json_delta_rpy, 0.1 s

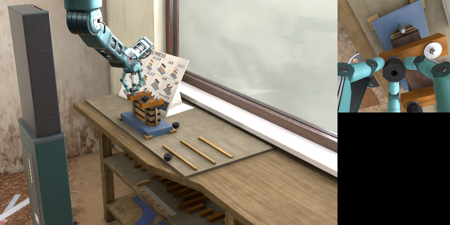R 454 395 200, 0 0 -100, 63 -78 0, 34, tips 0 -26 152, 22 13 152, -22 13 152. Base. Camera -487 -1534 926, 48 80 -37, 86 -51 0

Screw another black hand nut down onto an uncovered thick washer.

{"arm": {"position": {"x": 0.4, "y": -0.9, "z": -0.4}, "rotation": {"roll": -0.1, "pitch": -0.2, "yaw": 5.8}, "grip": 0.22, "thumb": {"thumb_x": 0.0, "thumb_y": -4.1, "thumb_z": 0.3}, "middle": {"middle_x": 2.0, "middle_y": -1.6, "middle_z": 0.0}}}
